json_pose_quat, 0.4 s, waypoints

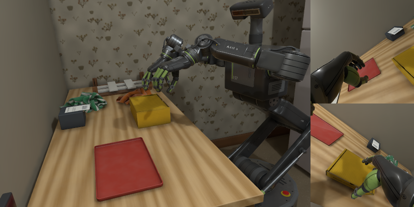R 533 -91 149, 3 9 -100, 98 -18 2, 96, tips 15 -13 123, 23 105 124, 6 106 125, -10 40 67, -22 39 60. L 605 129 202, 34 -6 -94, -93 15 -35, 30, tips 15 -25 124, 21 -69 125, 4 -70 126, -13 -70 122, -28 -71 110. Base. Camera 971 932 456, -36 -87 -33, -91 40 -8
{"right": {"position": [0.533, -0.091, 0.149], "rotation": [0.023, -0.767, -0.639, -0.040], "gripper": 0.096, "thumb": [0.015, -0.013, 0.123], "index": [0.023, 0.105, 0.124], "middle": [0.006, 0.106, 0.125], "ring": [-0.010, 0.040, 0.067], "little": [-0.022, 0.039, 0.060]}, "left": {"position": [0.605, 0.129, 0.202], "rotation": [0.111, -0.636, 0.751, -0.137], "gripper": 0.030, "thumb": [0.015, -0.025, 0.124], "index": [0.021, -0.069, 0.125], "middle": [0.004, -0.070, 0.126], "ring": [-0.013, -0.070, 0.122], "little": [-0.028, -0.071, 0.110]}, "base": [0.000, 0.000, 0.000]}

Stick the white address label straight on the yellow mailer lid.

{"right": {"position": [0.600, -0.126, 0.153], "rotation": [-0.071, -0.763, -0.634, -0.107], "gripper": 0.065, "thumb": [0.015, 0.009, 0.124], "index": [0.024, 0.085, 0.125], "middle": [0.006, 0.085, 0.125], "ring": [-0.010, 0.040, 0.066], "little": [-0.021, 0.039, 0.060]}, "left": {"position": [0.605, 0.130, 0.202], "gripper": 0.016, "thumb": [0.015, -0.031, 0.124], "index": [0.021, -0.060, 0.125], "middle": [0.004, -0.061, 0.125], "ring": [-0.013, -0.061, 0.122], "little": [-0.028, -0.063, 0.110]}}
